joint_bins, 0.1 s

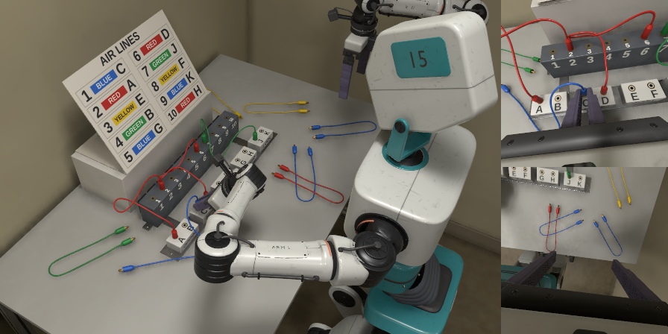R joints -4 123 38 114 -46 102 -139, 306 -316 304, 0 0 -100, 0 -100 0, 128. L joints 98 36 -109 115 -132 71 -88, 556 131 63, 64 1 -76, 1 -100 0, 12. Torso joints 306. Base. Camera -19 857 1173, 34 -60 -72, -87 -50 1

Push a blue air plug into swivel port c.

128 128 128 128 128 128 128 255 128 128 128 128 128 128 128 0 128 128 128 128
